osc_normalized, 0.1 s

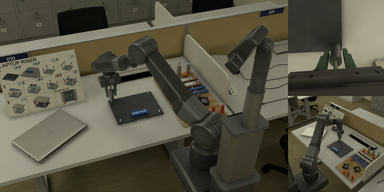R 664 277 64, 0 0 -100, -3 100 0, 34. Base. Camera -843 581 1213, 75 -25 -61, -33 -94 -2

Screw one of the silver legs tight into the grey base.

[-0.004, 0.003, 0.001, 0.000, 0.000, 0.317, 0.38, 0.000, 0.000, 0.000]
